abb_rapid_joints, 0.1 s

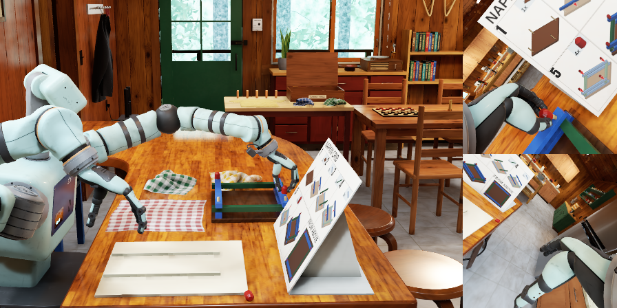R joints 76 136 -45 119 138 -83 49, 360 -440 1242, 1 0 -100, 98 -17 0, 81, tips 13 -10 103, 18 89 104, 3 90 105. L joints 107 56 -94 65 111 -62 46, 711 237 1099, 0 0 -100, -100 9 0, 12, tips 13 -25 105, 18 -50 105, 3 -49 105. Torso joints 259. Base. Camera 596 -1439 1626, -3 97 -24, 100 3 0
T_ROB_R: MoveAbsJ [76.1,136.4,-44.8,119.1,138.2,-82.6,49.2], vmax, fine, tool0;
T_ROB_R: g_MoveTo 80.6;
T_ROB_R: Set_thumb [12.6,-10.3,103.3];
T_ROB_R: Set_index [17.8,89.0,104.3];
T_ROB_R: Set_middle [3.4,89.6,105.3];
T_ROB_L: MoveAbsJ [106.7,56.0,-94.2,64.5,110.5,-62.0,45.8], vmax, fine, tool0;
T_ROB_L: g_MoveTo 12.2;
T_ROB_L: Set_thumb [12.6,-25.0,104.5];
T_ROB_L: Set_index [18.2,-50.4,105.3];
T_ROB_L: Set_middle [3.5,-49.2,104.6];
Set_torso [259.4];
Set_base [0.0,0.0,0.0];

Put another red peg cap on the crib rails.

T_ROB_R: MoveAbsJ [76.1,136.3,-44.8,119.1,138.2,-82.6,49.1], vmax, fine, tool0;
T_ROB_L: MoveAbsJ [106.6,55.6,-94.2,64.0,110.5,-62.1,45.7], vmax, fine, tool0;
T_ROB_L: g_MoveTo 0.0;
T_ROB_L: Set_thumb [14.2,-31.6,103.2];
T_ROB_L: Set_index [17.6,-45.1,103.5];
T_ROB_L: Set_middle [3.5,-49.7,104.4];
Set_base [-0.1,0.0,0.0];
